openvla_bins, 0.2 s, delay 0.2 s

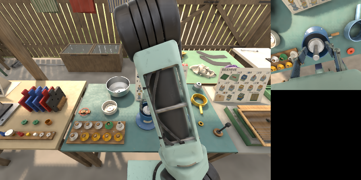R 87 117 738, 0 69 73, 100 2 -2, 76. Base. Camera 766, 0 -69 -73

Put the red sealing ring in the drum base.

127 109 108 128 128 128 141 128 128 128
